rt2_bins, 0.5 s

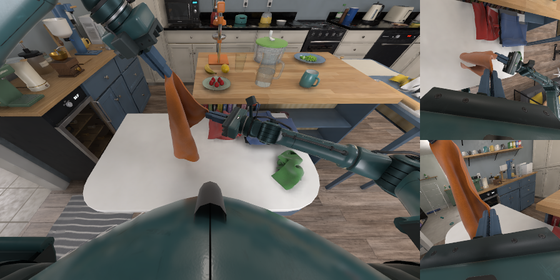R 510 2 1080, 47 88 -4, 88 -47 0, 3. L 476 116 1245, 24 -43 -87, -29 -89 35, 5. Base. Head 0 49. Camera 107 0 1401, 66 0 -75, 0 -100 0

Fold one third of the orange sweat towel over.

0 130 114 140 129 125 196 241 131 130 125 130 119 118 239 128 128 128 128 128
